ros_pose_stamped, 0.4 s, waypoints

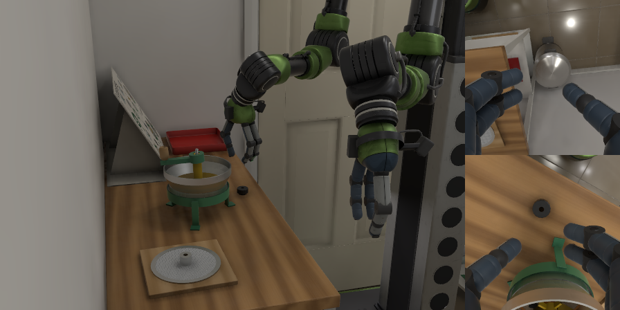R 462 25 118, 0 0 -100, -55 84 0, 42, tips 0 -30 146, 12 29 147, -12 29 147. L 387 609 208, 0 0 -100, 17 98 0, 39, tips 0 29 146, 12 -28 147, -12 -27 147. Base. Camera 737 1267 569, -19 -92 -34, -98 20 -1
right_pose: {position: {x: 0.4622, y: 0.0248, z: 0.1176}, orientation: {x: -0.285, y: 0.958, z: 0.001, w: 0.002}}
right_gripper: {position: 0.0417}
right_thumb: {thumb_x: 0.0000, thumb_y: -0.0299, thumb_z: 0.1458}
right_index: {index_x: 0.0115, index_y: 0.0290, index_z: 0.1469}
right_middle: {middle_x: -0.0115, middle_y: 0.0288, middle_z: 0.1467}
left_pose: {position: {x: 0.3870, y: 0.6094, z: 0.2082}, orientation: {x: 0.087, y: 0.996, z: 0.000, w: 0.002}}
left_gripper: {position: 0.0394}
left_thumb: {thumb_x: 0.0000, thumb_y: 0.0290, thumb_z: 0.1456}
left_index: {index_x: 0.0115, index_y: -0.0276, index_z: 0.1466}
left_middle: {middle_x: -0.0115, middle_y: -0.0274, middle_z: 0.1467}
base: {forward: 0.0000, left: 0.0000, turn_left: 0.000}

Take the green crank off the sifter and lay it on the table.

right_pose: {position: {x: 0.5216, y: 0.0652, z: 0.1952}, orientation: {x: -0.230, y: 0.973, z: 0.002, w: 0.002}}
right_gripper: {position: 0.0459}
right_thumb: {thumb_x: 0.0000, thumb_y: -0.0321, thumb_z: 0.1458}
right_index: {index_x: 0.0115, index_y: 0.0307, index_z: 0.1469}
right_middle: {middle_x: -0.0115, middle_y: 0.0299, middle_z: 0.1467}
left_pose: {position: {x: 0.3872, y: 0.6097, z: 0.2079}, orientation: {x: 0.087, y: 0.996, z: 0.000, w: 0.002}}
left_gripper: {position: 0.0400}
left_thumb: {thumb_x: 0.0000, thumb_y: 0.0293, thumb_z: 0.1459}
left_index: {index_x: 0.0115, index_y: -0.0277, index_z: 0.1468}
left_middle: {middle_x: -0.0115, middle_y: -0.0277, middle_z: 0.1468}
base: {forward: 0.0000, left: 0.0002, turn_left: 0.000}
